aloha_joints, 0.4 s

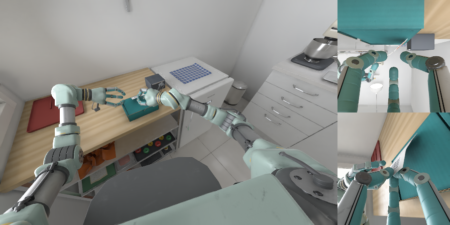R joints 52 29 -58 107 -161 52 25, 619 11 980, 68 63 -37, -39 -12 -91, 0, tips 0 -8 146, 5 3 146, -6 4 146. L joints 50 14 -5 68 107 -111 -83, 654 112 970, 24 -84 -49, 77 47 -43, 28, tips 0 22 146, 19 -11 147, -19 -11 147. Torso joints 367. Base. Head -15 48. Camera 103 -20 1399, 64 -17 -75, -26 -97 0
[0.875, 0.239, -0.091, 1.189, 1.875, -1.931, -1.449, 0.19, 0.000, 0.022, 0.146, 0.019, -0.011, 0.147, -0.019, -0.011, 0.147, 0.911, 0.499, -1.020, 1.860, -2.813, 0.909, 0.440, 0.00, 0.000, -0.008, 0.146, 0.005, 0.003, 0.146, -0.006, 0.004, 0.146, 0.367, 0.000, 0.000, 0.000, -0.261, 0.838]

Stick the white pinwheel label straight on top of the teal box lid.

[0.892, 0.177, -0.104, 1.142, 1.796, -1.876, -1.489, 0.19, 0.000, 0.022, 0.146, 0.019, -0.011, 0.147, -0.019, -0.011, 0.147, 0.902, 0.508, -1.040, 1.864, -2.803, 0.934, 0.451, 0.00, 0.000, 0.003, 0.141, -0.006, -0.004, 0.137, 0.008, -0.004, 0.138, 0.366, 0.000, 0.000, 0.000, -0.261, 0.838]
